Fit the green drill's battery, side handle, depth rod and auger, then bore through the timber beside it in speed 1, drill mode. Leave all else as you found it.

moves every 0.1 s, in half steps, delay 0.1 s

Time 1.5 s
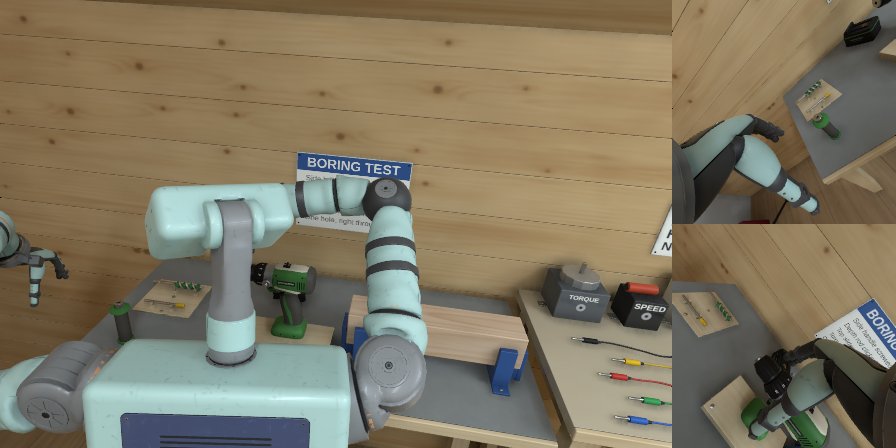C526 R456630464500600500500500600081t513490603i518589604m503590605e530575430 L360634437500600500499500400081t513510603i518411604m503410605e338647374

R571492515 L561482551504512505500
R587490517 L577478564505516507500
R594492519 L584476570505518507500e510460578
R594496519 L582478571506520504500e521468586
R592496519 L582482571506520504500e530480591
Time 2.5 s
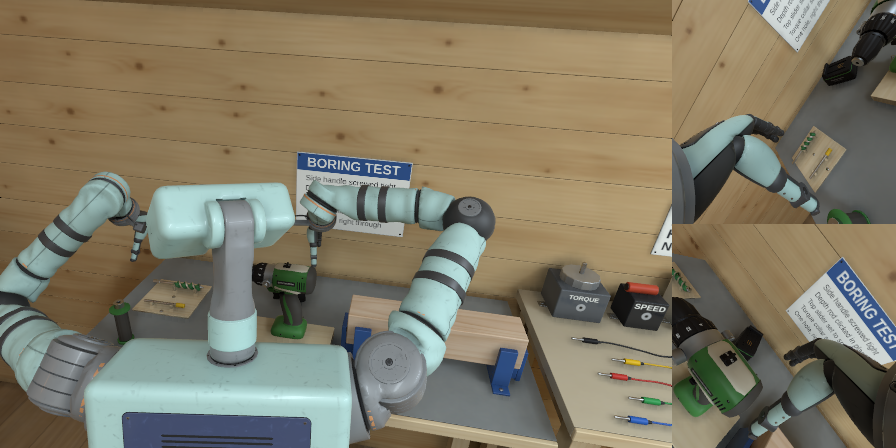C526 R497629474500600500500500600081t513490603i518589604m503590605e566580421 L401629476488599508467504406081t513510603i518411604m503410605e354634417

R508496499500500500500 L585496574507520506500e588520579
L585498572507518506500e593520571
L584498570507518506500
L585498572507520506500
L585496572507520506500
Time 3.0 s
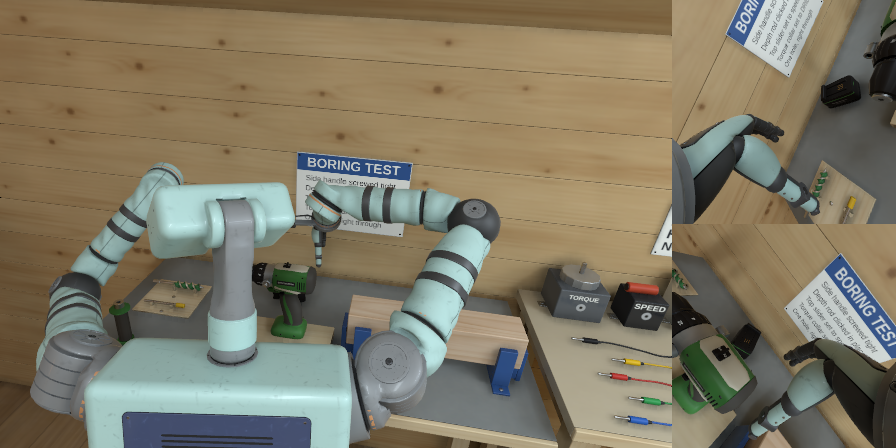C526 R498628474500600500500500600081t513490603i518589604m503590605e567580420 L423628497485598514451505413081t513510603i518411604m503410605e378636435

L581498569507518506500
L569498559506516504500
L555498545506512504500
L535498527505508502500
L518498512
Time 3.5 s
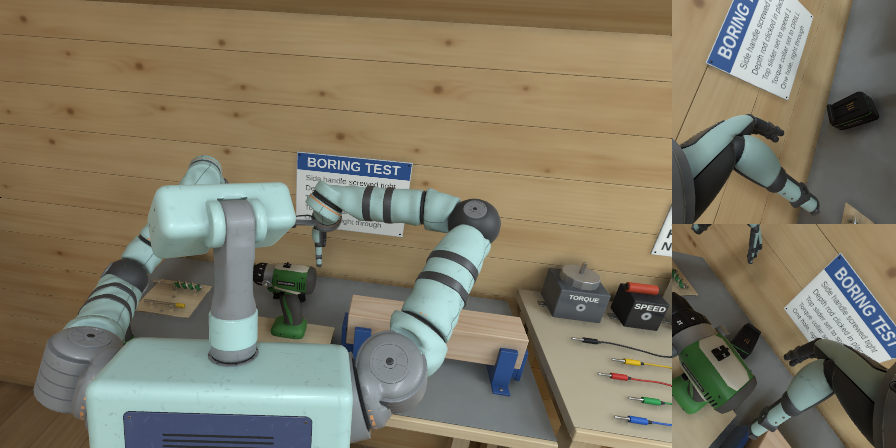C526 R498629474500600500500500600081t513490603i518589604m503590605e567580420 L440628512482596519440505420081t513510603i518411604m503410605e396632442

L508496503502502499500
L502496499502502499500
hold
hold
hold
hold
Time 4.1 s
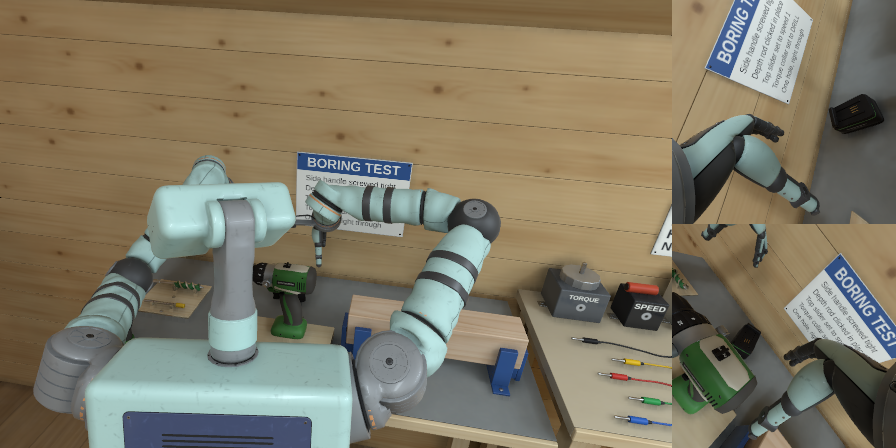C526 R498628474500600500500500600081t513490603i518589604m503590605e567580420 L441628513483596521439506421081t513510603i518411604m503410605e397632443

R499496498 L499496496
R499494496 L498494494
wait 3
Lt500501500i500499500
Lt500505498i500494497m500497498
Lt498512493i500486492m500490494
Lt499516490i500481488m500486492
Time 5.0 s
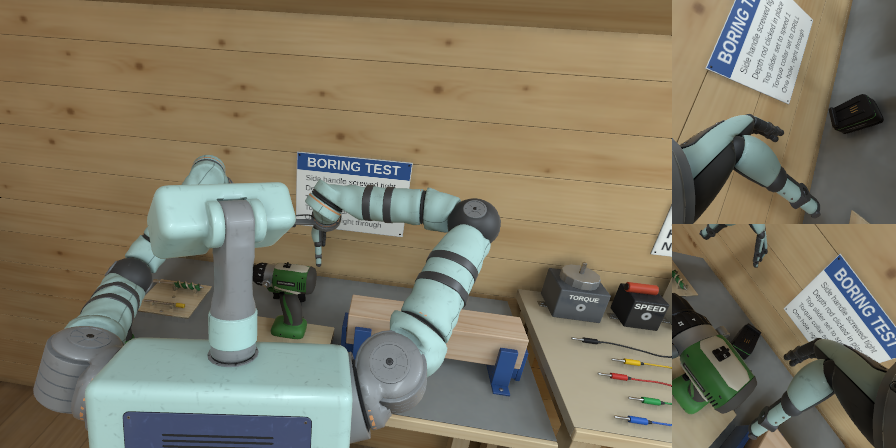C526 R498628474500600500500500600081t513490603i518589604m503590605e567580420 L441628513483596521439506421081t512516601i518407603m503407603e396632442

Lt500515489i500484489m500486491
Lt500510492i500489491m500490493
Lt500505495i500494494m500492493
Li500494494
Li500496495
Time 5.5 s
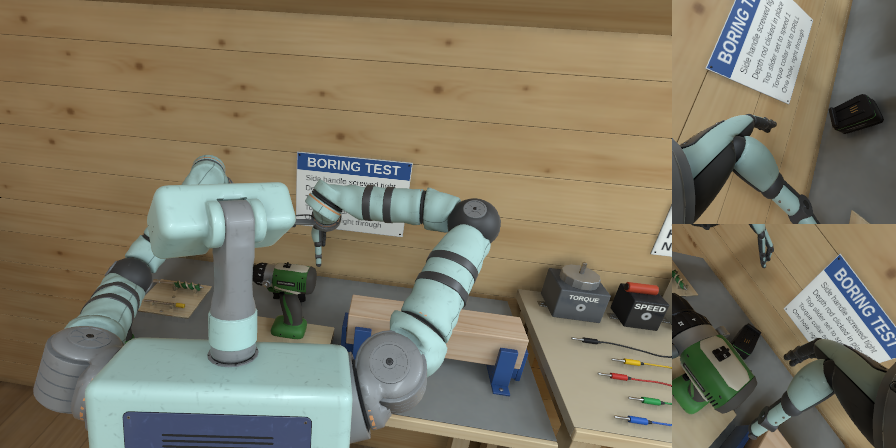C526 R498628474500600500500500600081t513490603i518589604m503590605e567580420 L441628513483596521439506421081t512531590i517392594m503390592e396632442

Lt501501499i500496495
Li501497496
Li501497495 B500504497
Li501497496 B501516491
B502531482
Li500501499 B503543474
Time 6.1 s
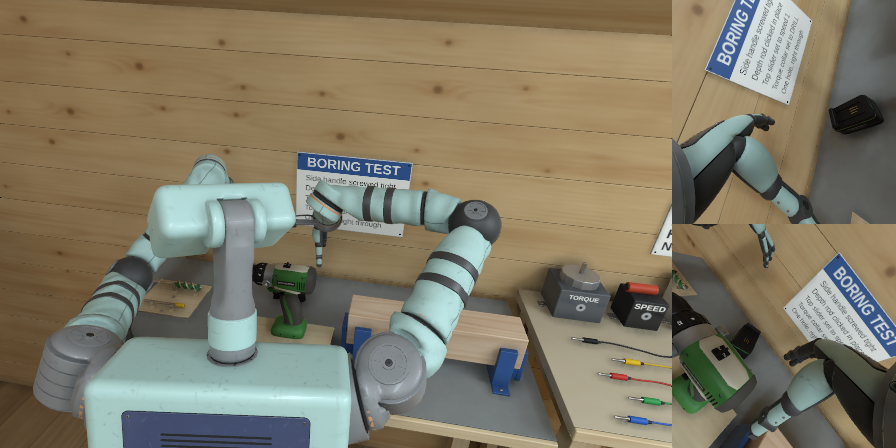C526 R498628474499600500502500600081t513490603i518589604m503590605e562579418 L441628513483596521437506422081t513531589i518389590m503389591e392632445

B504551470
B505555468
B505554468
B504548471
R507498497 B503537478
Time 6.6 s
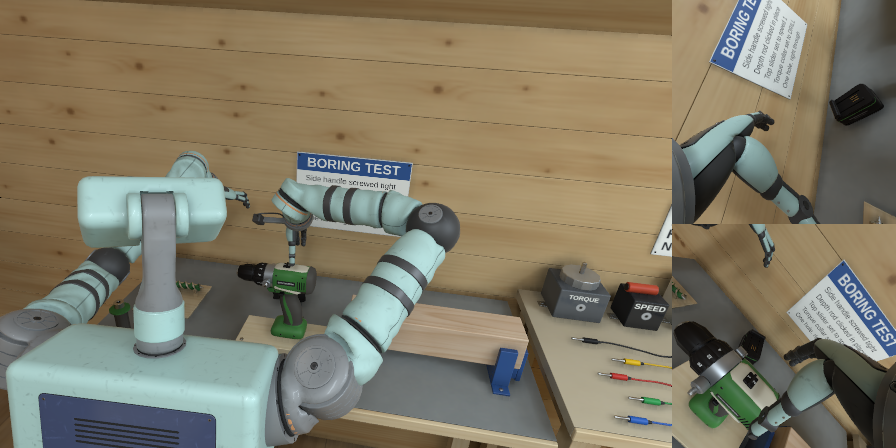C526 R483628473500600500512500599081t513490603i518589604m503590605e545580411 L431628519486596523429506429081t513532589i518390589m503389591e379632454

B501523486
hold
hold
hold
hold
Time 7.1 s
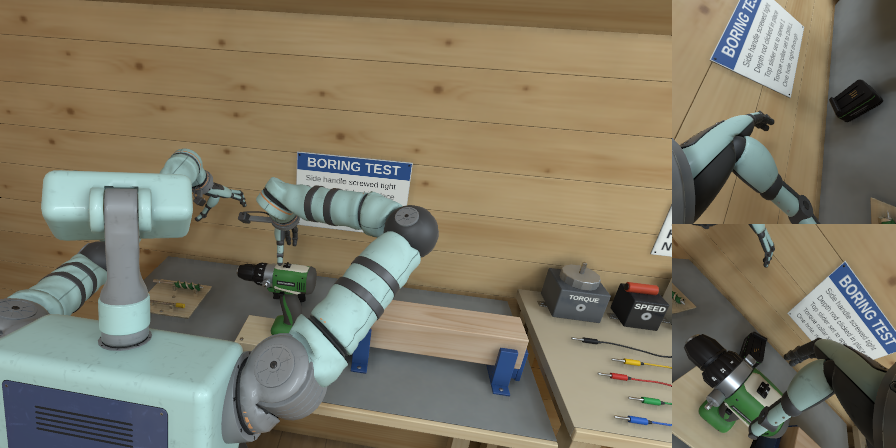C526 R478628473500600500517500599081t513490603i518589604m503590605e538580407 L429628521487596523426506433081t513532589i518390589m503389591e373632459

hold
hold
hold
hold
R503500497 L503500497
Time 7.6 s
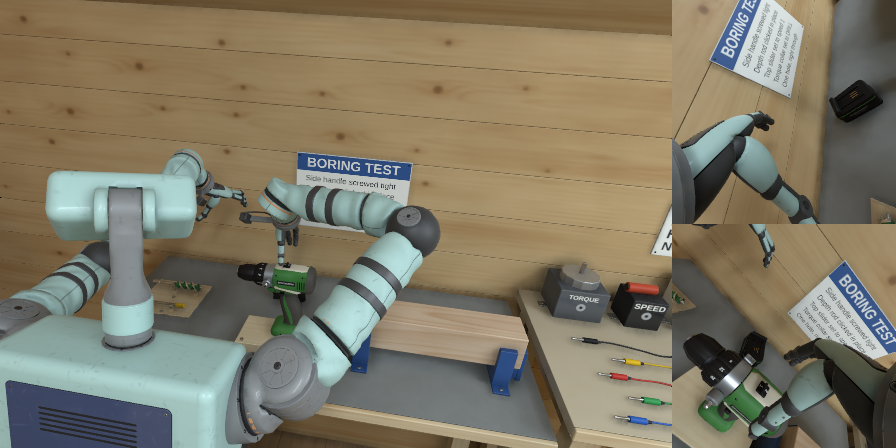C526 R478628473500600500517500599081t513490603i518589604m503590605e537580408 L428628521487596523426506433081t513532589i518390589m503389591e373632459

R499510498 L506516500503508503500
R496524500t500501500 L512538504505518507500
R494540500i500499500m500499500 L522562506507528508500
R496550500t500502501i500498501m500497500 L527578509511536511500
R497550499 L525572507511534511500
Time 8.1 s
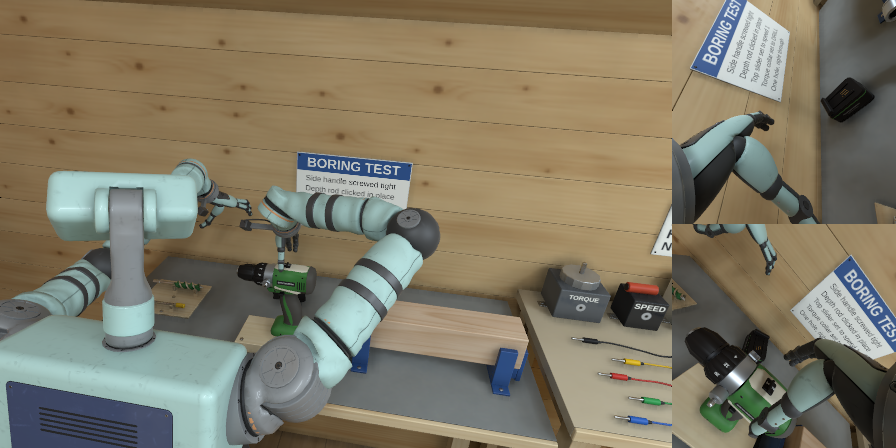C526 R478634473500600500517500599081t513491603i518589604m503589605e537582410 L432637522486595528418505443081t513532589i518390589m503389591e374638458

R499544498t500503501i500497501 L519556505507526508500
R499538496m500498500 L512534502504516505500
R499534496m500498500 L506516500503508501500
R499522496t500506501i500498500
R499512498t500501500i500499500m500499500
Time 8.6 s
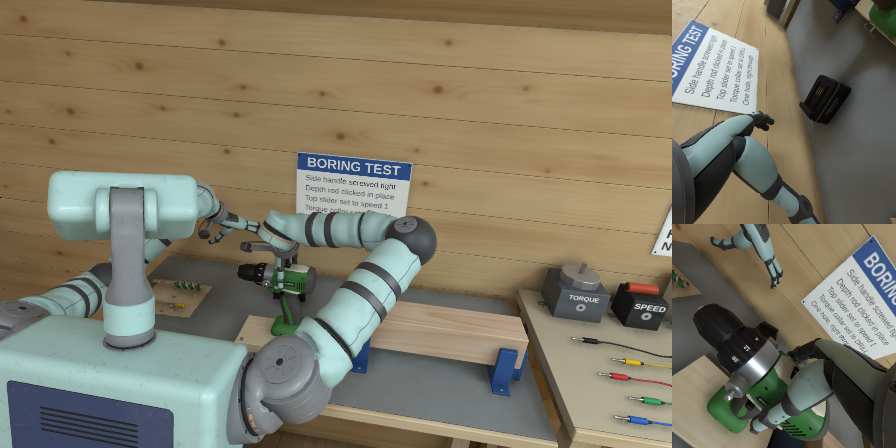C526 R478647473500600500517500599079t513494604i518585606m503585605e538587413 L437651524487592537407502462081t513532589i518390589m503389591e375645456

hold
Ri500501500
hold
Rt500499500
Rt500503500i500498500m500497500
Rt500505500i500496500m500495500
Ri500496500m500495500
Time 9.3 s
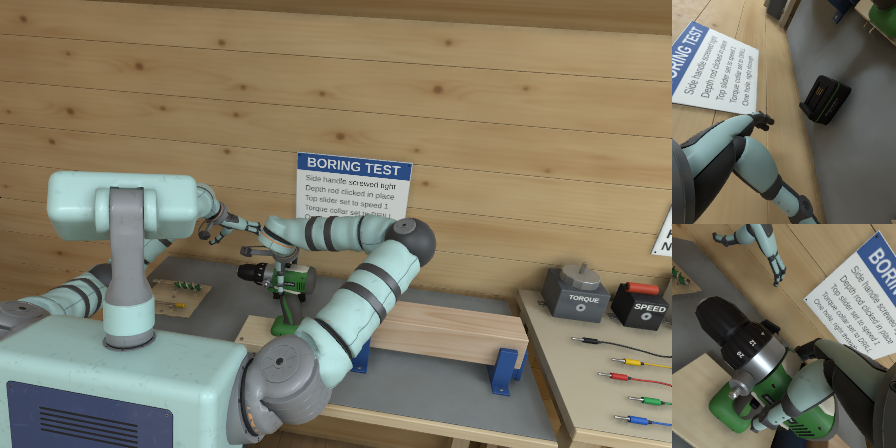C526 R478649473500600500517500599075t513496605i518583606m503583605e538588414 L437651524487592537407502462081t513532589i518390589m503389591e375645456

Rt500504500i500496500m500495500
Rt500505500i500496500m500495500
Rt500505500m500495500
Rt500505500i500497500m500495500
Rt500504500i500497500m500495500
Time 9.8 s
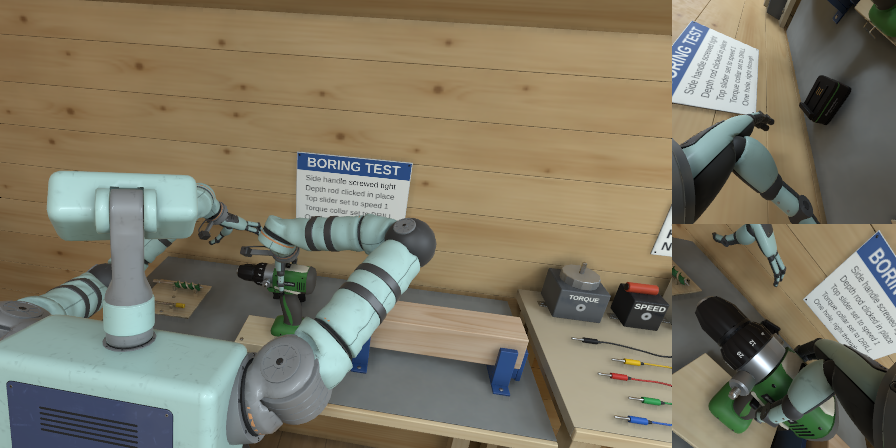C526 R478649473500600500517500599061t513503605i518577606m504576605e538588414 L437651524487592537407502462081t513532589i518390589m503389591e375645456

Rt500504500i500497500m499500500
Rt500504500i500497500m500501500
Rt500499500i500497500
Rt500508500i500496500m500496500
Rt502528496i500483499m500489499
Rt504544486i499471495m500483497
Rt505548481i499467493m501482496
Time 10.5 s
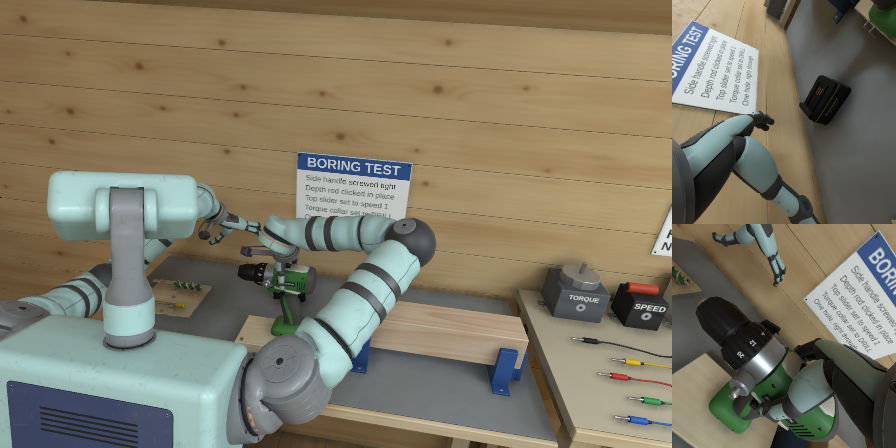C526 R478649473500600500517500599052t513509605i518573606m503574605e538588414 L437651524487592537407502462081t513532589i518390589m503389591e375645456

Rt505549479i499466491m501480495
hold
hold
Rm500481496
Rt504546482i501469493m500482497
Rt503541486i501472495m500484497
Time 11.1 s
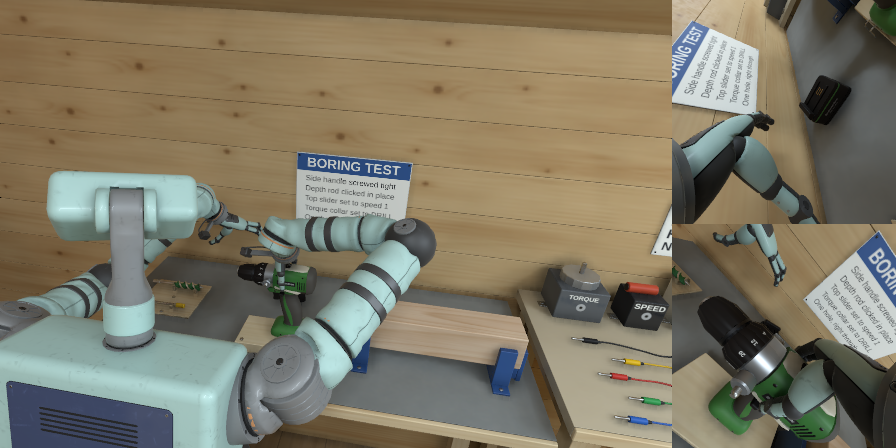C526 R478649473500600500517500599051t513510605i517572605m503573605e538588414 L437651524487592537407502462081t513532589i518390589m503389591e375645456

R499492498t503538489i500475496m501486498
R499472498500498500500t502535490i499477496
R500448500t502533491i499478497m500487498
R501430504t502532492i499479497m500487498
R502416506t502531492i500480497m500488498
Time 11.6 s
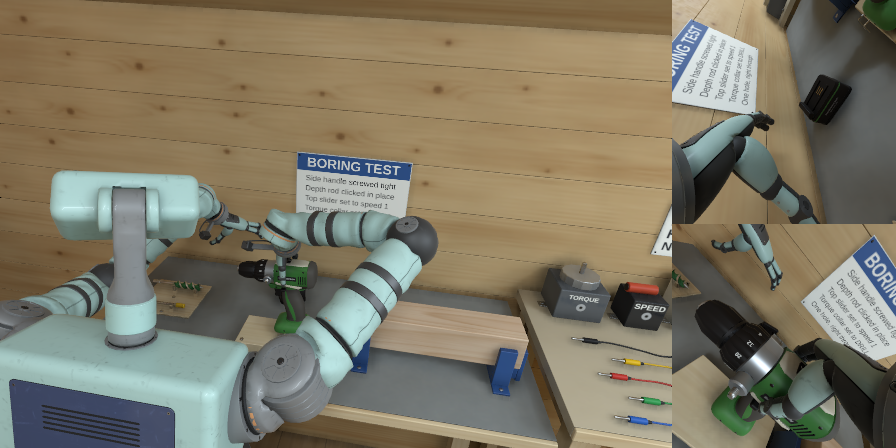C526 R479642474500600499516501599052t513509605i517573606m503574605e538585411 L437651525487592537407502462081t513532589i518390589m503389591e375645457

R509428518t502530493
R520450533i500481498 L498498494
R531470550 L503502497
R540478562t501529494m500489498 L507502497501502502500
R543482565 L511500496
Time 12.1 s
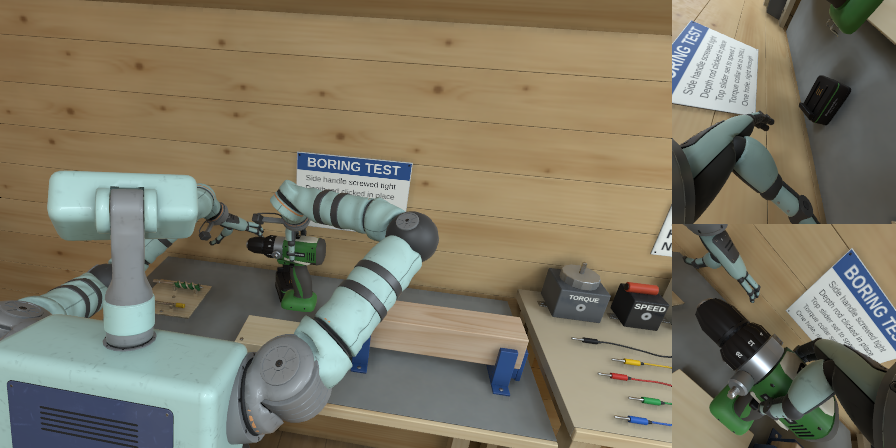C526 R485632486500600499516501599052t513509605i518573606m503573605e537584411 L438652525487592537407502463081t513532589i518390589m503389591e375645456

R543482560 L516500491t500498502i500502502m500502502
R546480551i499482498 L524504490t500496503i500503502m500502501
R550480540 L534508489500502500500t500498502i500502502m500502502
R560484526 L552516486501504502500t500497502i499500500m500501500
R570484513 L568524486503504501500t500494504i500503502m500503501
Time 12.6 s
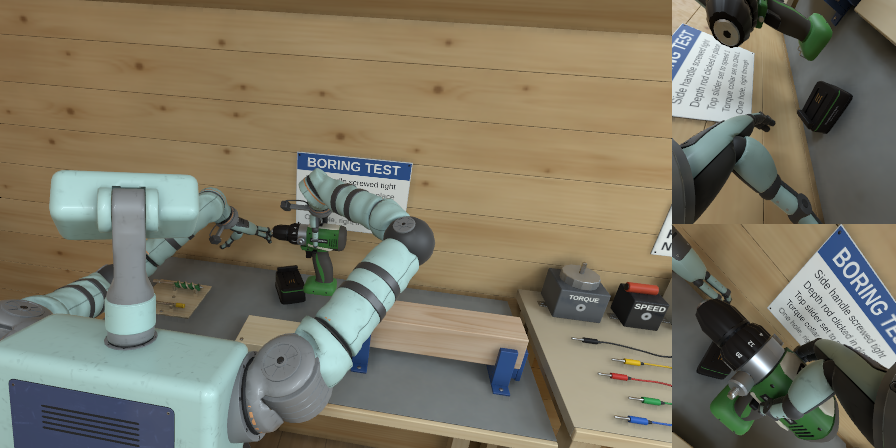C526 R500631500500600499516501599052t513509605i517573606m503573605e538588413 L447655523486592538407501464081t513529591i518392591m503391592e382645456

R578486501 L576526485503506501500t500497503i500503503m500504504
R578486495 L578524484503506501500t500498502i500503503
R577486493 L575524483502504499500i500503503m500503504
R574484492 L571524485502504499500t500497503i500505504m500505504
R562484493 L561522486503504501500t500498501i500505504m500506504
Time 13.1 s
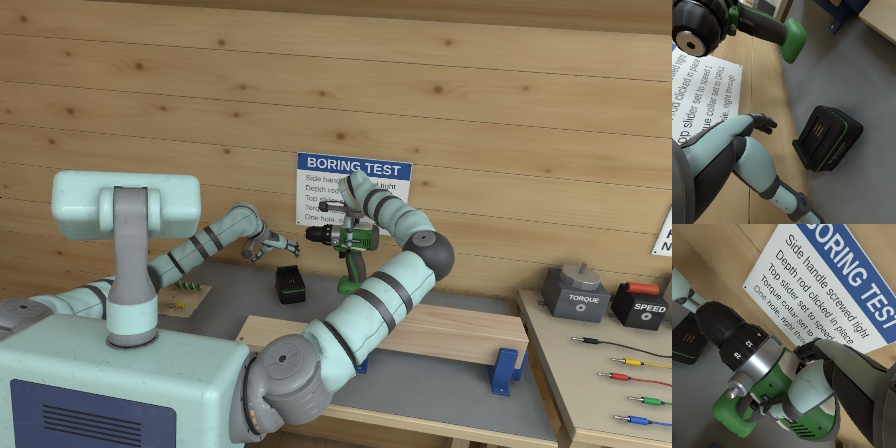C526 R523632501499600500516500599052t513509605i517572606m503573605e546591407 L469664521487591539405500468081t513524595i518397596m503397597e397643454

R547484494 L547514488503504501500t500498502i500506504m500506504
R526484496 L526508490t500498501
R511484496 L510502492501502497500m500502501
Lt500498501
R496484495 Lt500497502i500502501m500501500
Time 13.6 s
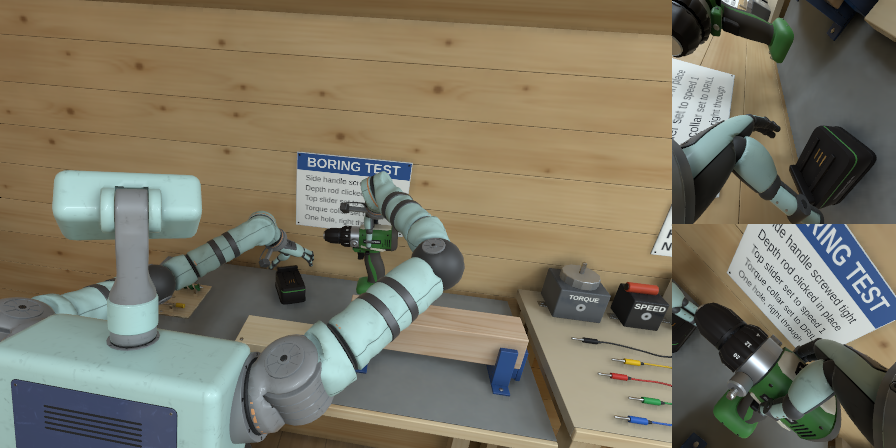C526 R531632500500600500516500599052t513509605i517572606m503573605e548593405 L477667520488591540404500470081t513521598i518403600m503403601e404642452

L495494493t500492503i500507503m500504501
Lt500499501i500499500m500499500
Li500498499
Lm500498499
R493484494 L493494494
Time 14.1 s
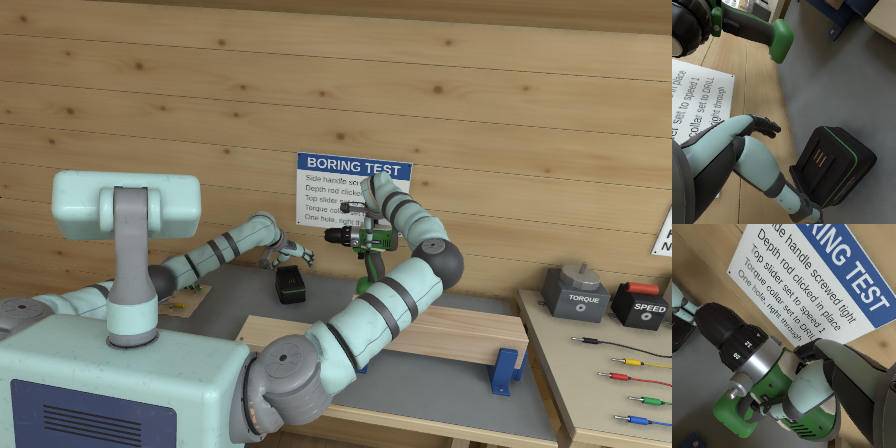C526 R531632500500600500516500599052t513509605i517572606m503573605e548593405 L477667520488591540404500471081t513518600i518404600m503402601e404642452

R491482493 L491492493
hold
hold
hold
L497508497
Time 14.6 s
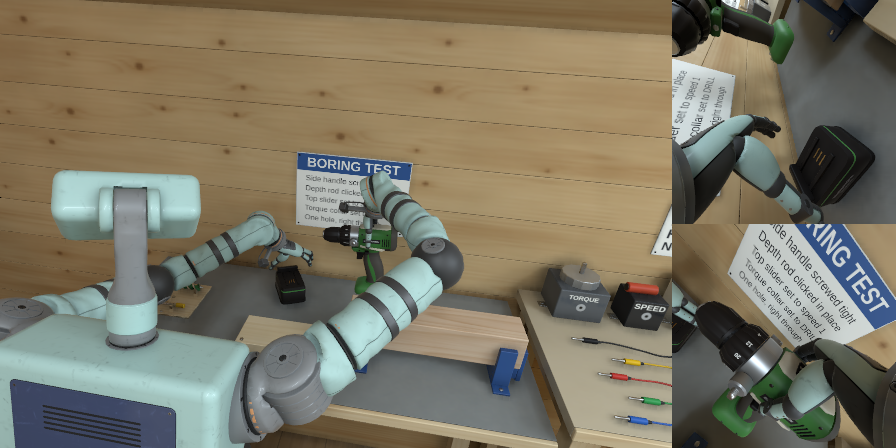C526 R531631500500600500516500599052t513509605i517572606m503573605e548592405 L477667519488591540404500471081t513519599i518403600m503403601e403642452

L494522500
L493536503
Rt503529494 L493546505t500497502i500503502m500502502
L491546506t500495501i500502501m500501500
L490538506t500485504i500509503m500506502
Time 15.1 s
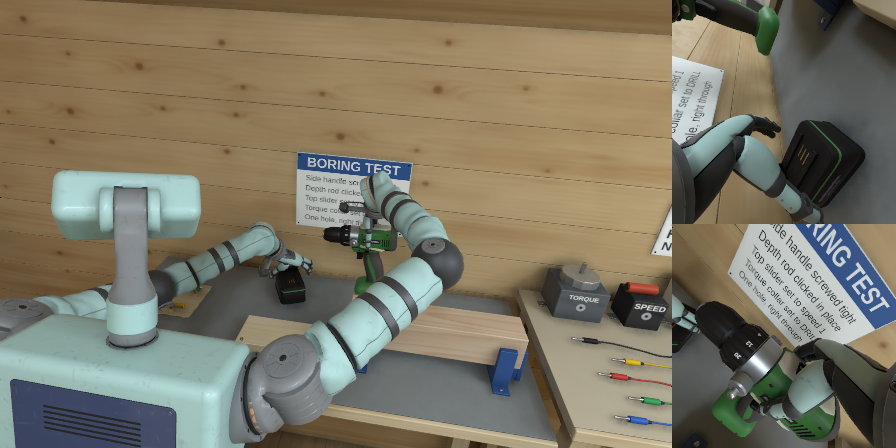C526 R530631500500600500516500599052t514509605i517573606m503573605e548592405 L476678522488591540404500471081t513517601i518405601m503404602e404645450

L490530506t500493503i500504503m500504503
L491522506t500495503i500508504m500509504
L494508500t500498502i500502502m500504503
L492498497501500502500t500498501i500501500m500505501
Lt500499500i500503501m500501500
